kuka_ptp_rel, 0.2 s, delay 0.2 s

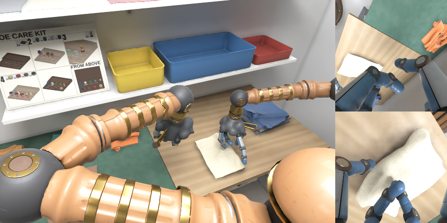R joints 33 78 -102 100 82 -78 -22, 626 -59 63, -9 7 -99, 0 100 7, 52, tips 0 -60 179, 139 0 161, 0 12 179, 20 0 142. L joints 71 103 -92 136 80 -67 -31, 577 278 287, 34 -7 -94, 18 98 -1, 40, tips 0 25 179, -21 0 142, 0 -35 179, -140 0 161. Torso joints 350. Base. Camera 19 506 920, 72 -27 -64, -35 -94 1

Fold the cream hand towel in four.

R: PTP_REL {A1 -0.10, A2 -0.54, A3 -0.33, A4 -0.58, A5 -0.42, A6 0.32, A7 -0.33}
L: PTP_REL {A1 1.80, A2 0.06, A3 0.77, A4 0.41, A5 0.91, A6 -0.06, A7 -1.48}
L: GRIP(40.0)
